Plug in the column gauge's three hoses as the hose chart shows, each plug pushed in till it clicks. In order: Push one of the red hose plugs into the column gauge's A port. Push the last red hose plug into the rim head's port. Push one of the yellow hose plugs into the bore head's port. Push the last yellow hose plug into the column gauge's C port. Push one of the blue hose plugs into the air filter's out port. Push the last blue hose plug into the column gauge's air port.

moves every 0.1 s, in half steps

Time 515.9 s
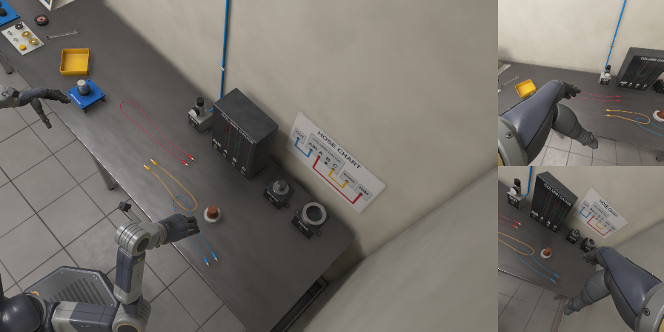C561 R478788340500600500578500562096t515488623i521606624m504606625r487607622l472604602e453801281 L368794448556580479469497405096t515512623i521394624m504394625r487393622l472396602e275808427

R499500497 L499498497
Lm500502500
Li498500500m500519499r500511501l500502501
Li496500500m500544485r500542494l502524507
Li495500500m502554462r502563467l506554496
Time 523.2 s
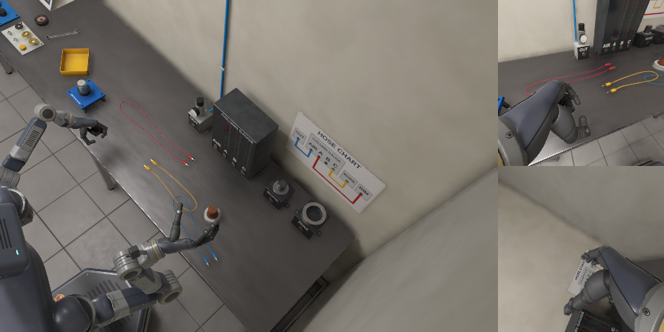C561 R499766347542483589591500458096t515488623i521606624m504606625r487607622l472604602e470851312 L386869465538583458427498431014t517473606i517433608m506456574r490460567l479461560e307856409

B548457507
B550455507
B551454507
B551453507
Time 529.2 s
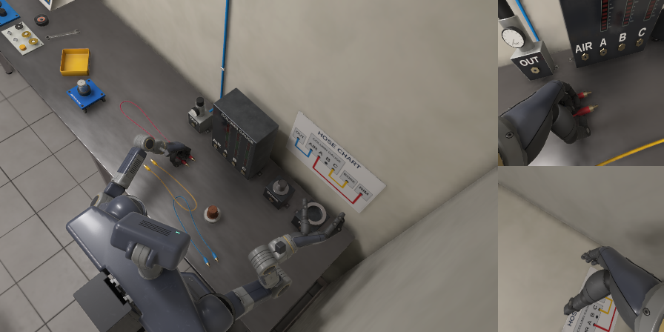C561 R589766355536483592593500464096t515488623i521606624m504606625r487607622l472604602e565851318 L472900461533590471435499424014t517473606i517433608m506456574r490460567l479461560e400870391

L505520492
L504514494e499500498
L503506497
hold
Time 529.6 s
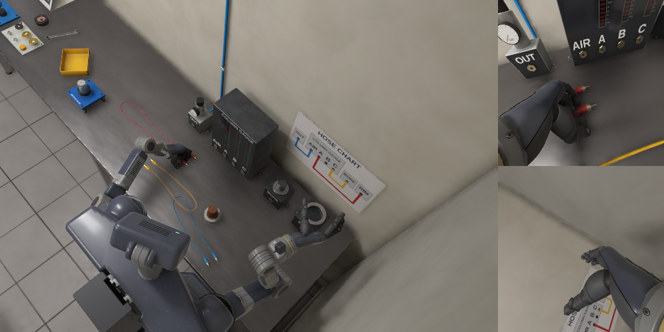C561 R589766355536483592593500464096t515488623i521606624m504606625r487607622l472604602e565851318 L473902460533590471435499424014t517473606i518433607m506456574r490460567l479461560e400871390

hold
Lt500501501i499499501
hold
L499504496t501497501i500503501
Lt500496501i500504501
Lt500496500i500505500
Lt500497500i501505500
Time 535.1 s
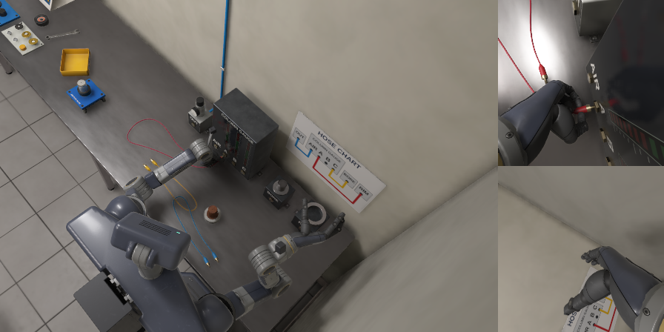C561 R589766355536483592593500464096t515488623i521606624m504606625r487607622l472604602e565851318 L514894462573568499560436451002t517466606i519443608m506455563r490457556l478458550e431868410

L505494507t502488494i502513493
L504496505t503486493i502515492
Lt503483490i503516490
Lt504481489i504518488
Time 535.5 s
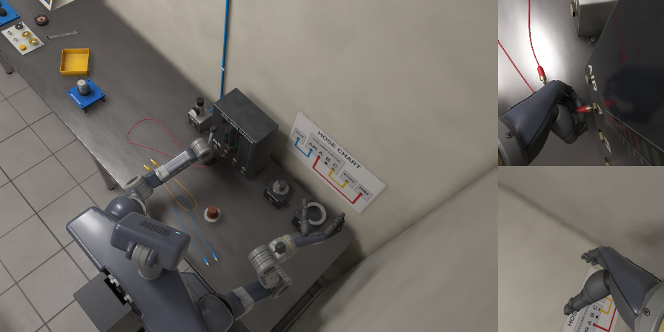C561 R589766355536483592593500464096t515488623i521606624m504606625r487607622l472604602e565851318 L515893463573568499560436451002t516466606i519443608m506455563r490457556l478458550e432868410

Lt504479487i504520486
Lt504477485i504522484
L503496503
L506494504
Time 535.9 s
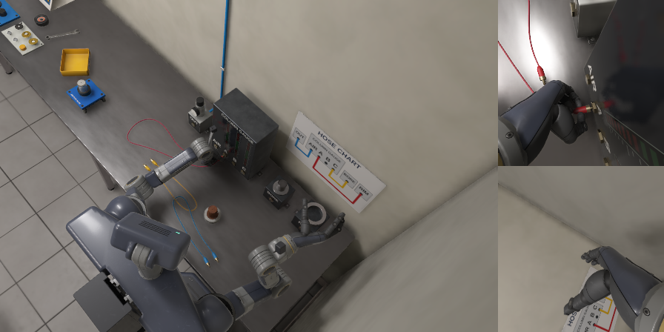C561 R589766355536483592593500464096t515488623i521606624m504606625r487607622l472604602e565851318 L515893463573569499560436452001t515465606i519443608m506455563r490457556l478458550e432867411

L509494507
L515494511
L515492511
L512492508
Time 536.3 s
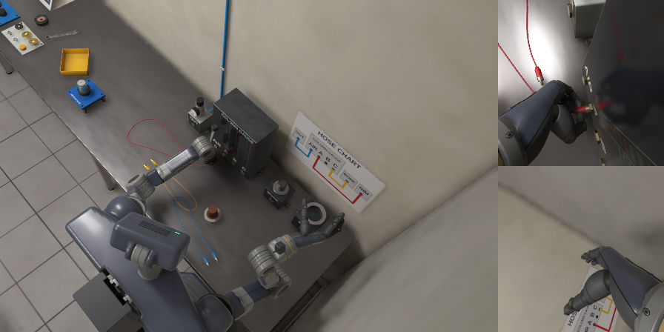C561 R589766355536483592593500464096t515488623i521606624m504606625r487607622l472604602e565851318 L516893464573569499560436452001t514465606i519443608m506455563r490457556l478458550e433866412

hold
L511494506
Le501490508
hold
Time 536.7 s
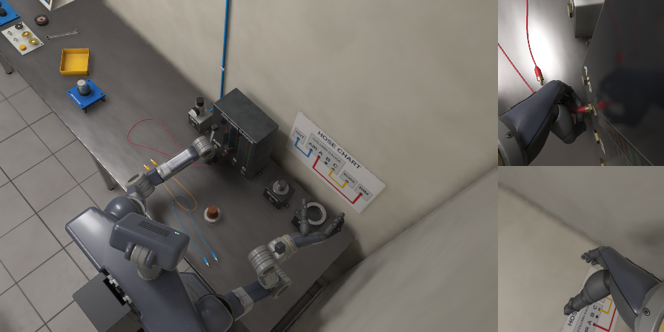C561 R589766355536483592593500464096t515488623i521606624m504606625r487607622l472604602e565851318 L516893465573569499560436452001t514464605i519442608m506455563r490457556l478458550e433866412

hold
L500498500t507478486
L493500494t506484492i503516490m500500503r500501502l500501501
L493500494t504496497i500503496m500501506r500501504l501501503
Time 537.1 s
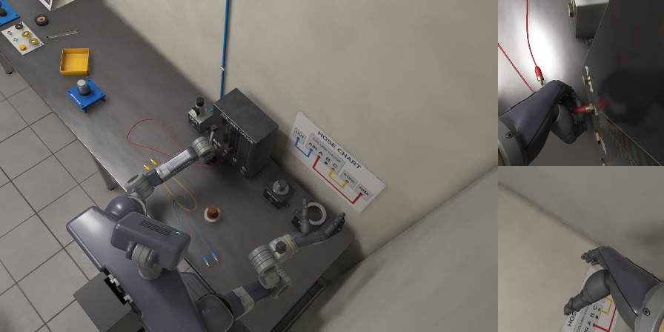C561 R590766355536483592593500464096t515488623i521606624m504606625r487607622l472604602e565851318 L516893464573568500560436452001t515465606i519443608m506456564r490458557l478459551e432866412

Lt503505502i499493500m500501510r500503507l501503506
Lt502507500i499492500m500501508r500502507l501502507
Lt502507501i499493501m500501504r500501505
Lt500503500i499497500m500500502
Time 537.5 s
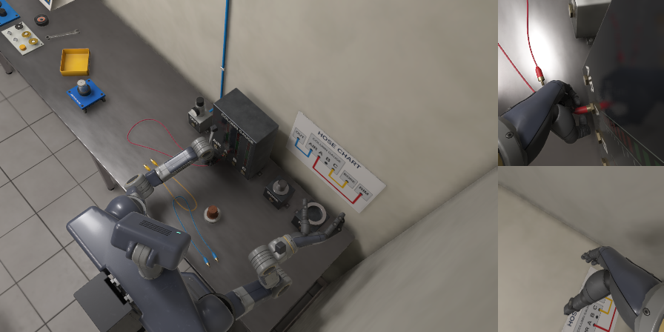C561 R589766355536483592593500464096t515488623i521606624m504606625r487607622l472604602e565851318 L516893464573568500559436451012t518472607i517434608m506457573r490460565l479461558e432867411

Li499500500r500500502l500500501
Lt499499500i500501500
Lt500499500
hold
L499496496t500502500i500498500
L497494497
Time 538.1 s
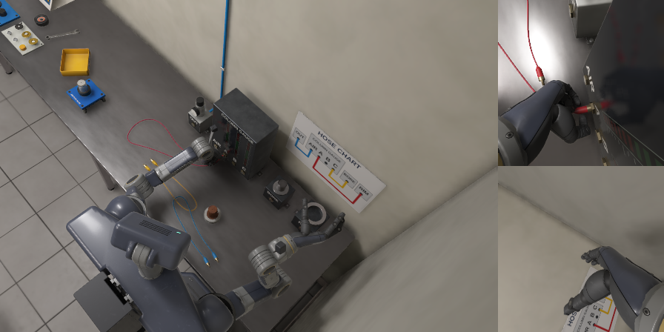C561 R589766355536483592593500464096t515488623i521606624m504606625r487607622l472604602e565851318 L515893464573568499559436451012t517472607i517434608m506457574r490460566l479461559e432867411

L494488496
L492478490
L487472488502502499500
L482468488504506500500
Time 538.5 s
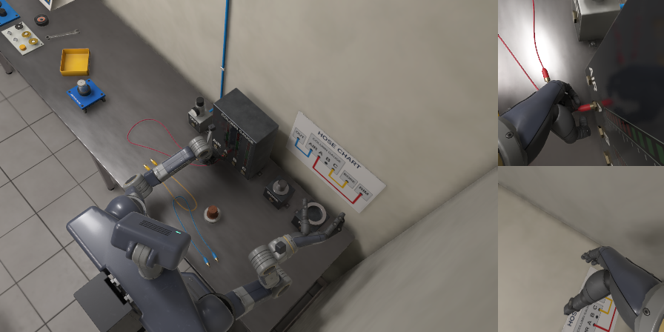C561 R589766355536483592593500464096t515488623i521606624m504606625r487607622l472604602e565851318 L513888462573568499559436450014t517473607i517433608m506457574r490460566l479461559e431867411

L479466489507514502500
L475466490511524502500
L472470494515530501500e463496499
L469472497517534500500e459496494
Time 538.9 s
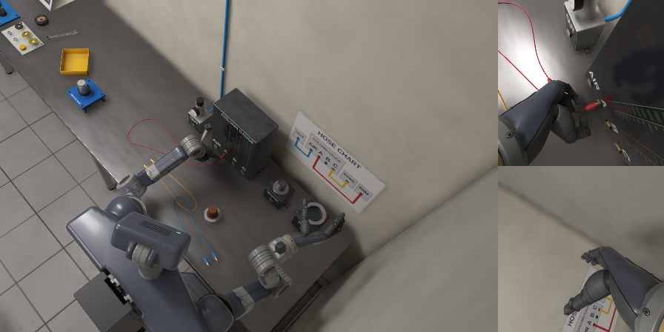C561 R589766355536483592593500464096t515488623i521606624m504606625r487607622l472604602e565851318 L507881461572569492549443434014t517473607i517433608m506457574r490460566l479461559e425866411

L466474500518534502500e462498491
L464480501518534502500e463500488
L462484506517534500500e463500486
L461488511517532500500e465498486
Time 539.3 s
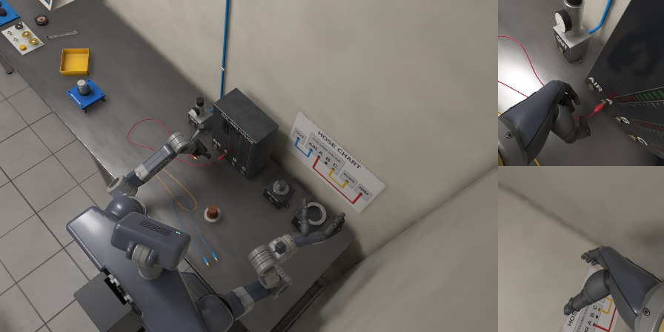C561 R589766355536483592593500464096t515488623i521606624m504606625r487607622l472604602e565851318 L499877462568572484530453417014t517473607i517433608m506457574r490460566l479461559e416866408

L462492512517532500500
L462494512516534502500
L463496514516534502500
L463500516518534502500
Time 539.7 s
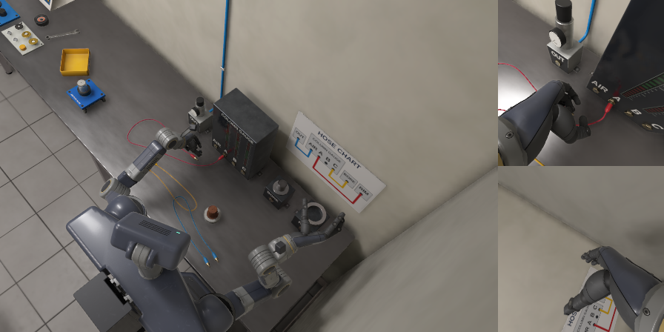C561 R589766355536483592593500464096t515488623i521606624m504606625r487607622l472604602e565851318 L491877465562575476507464407014t517473607i517433608m506457574r490460566l479461559e409866405

L464504518518534502500
L466506517516534502500
L467508519516534502500
L469512519518534502500e484492498
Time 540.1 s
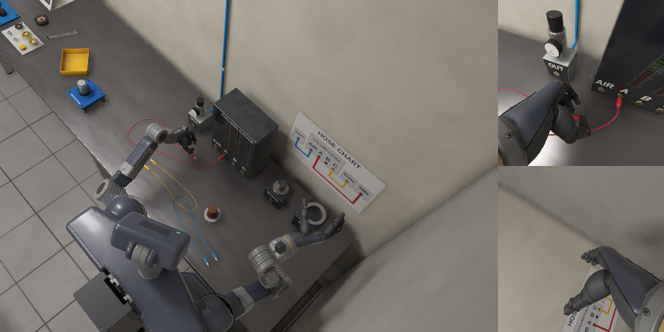C561 R589766355536483592593500464096t515488623i521606624m504606625r487607622l472604602e565851318 L483879469553579470483476404014t517473607i517433608m506457574r490460566l479461559e405865403

L470516518519534504500e485492499
L473522514519534504500e492494501
L477526513519534504500
L485532510519534504500
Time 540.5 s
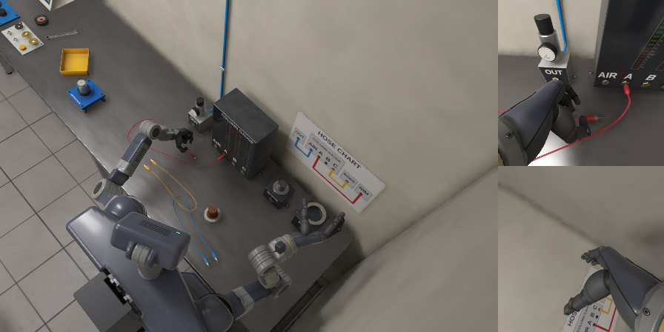C561 R589766355536483592593500464096t515488623i521606624m504606625r487607622l472604602e565851318 L477885473543585469459488410014t517473607i517433608m506457574r490460566l479461559e403864403

L491532505519534504500
L497528499519534504500
L501520497516530502500
L503512497511520502500
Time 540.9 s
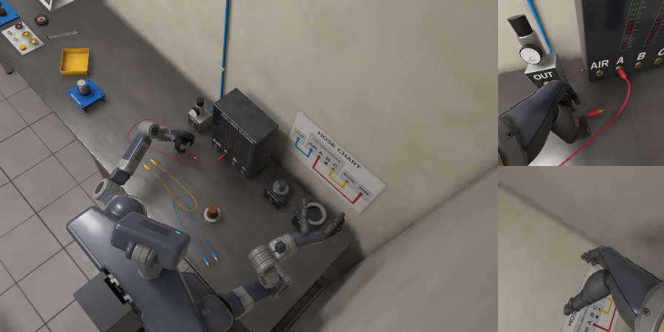C561 R589766355536483592593500464096t515488623i521606624m504606625r487607622l472604602e565851318 L476891473534589470439497421014t517473607i517433608m506457574r490460566l479461559e404864403

L503506497507512502500
L500502496
hold
hold
L504504494
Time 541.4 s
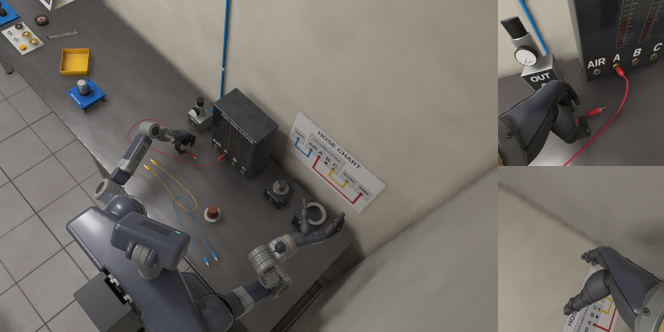C561 R589766355536483592593500464096t515488623i521606624m504606625r487607622l472604602e565851318 L477892473533590471436498423014t517473607i517433608m506457574r490460566l479461559e405864403

L509510490
L515516488
L516522485
L515528483500498500500e505510490
